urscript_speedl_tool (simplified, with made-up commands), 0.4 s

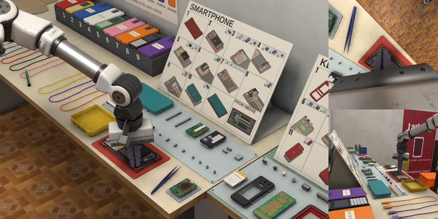R -122 925 1132, 2 100 0, -99 2 -11, 3. Camera 949, -3 56 83, 100 5 0

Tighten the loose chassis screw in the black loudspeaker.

speedl(in_tool([-0.005, 0.013, 0.000, -0.02, 0.01, 1.92]), a=5)
rq_move(244)
